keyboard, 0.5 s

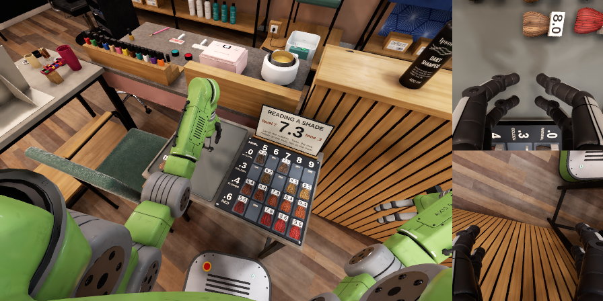R 553 619 157, 0 100 0, -98 0 18, 126, tips 18 -74 147, 18 74 147, -18 74 147, -18 -74 147. L -65 637 461, 1 100 -1, 46 1 89, 22, tips 19 19 146, 18 -19 147, -18 -20 147, -18 19 147. Base. Head 10 56. Camera 695, 0 83 55, 100 0 0

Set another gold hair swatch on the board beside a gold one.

L> a52 f10 w63 e1 x1
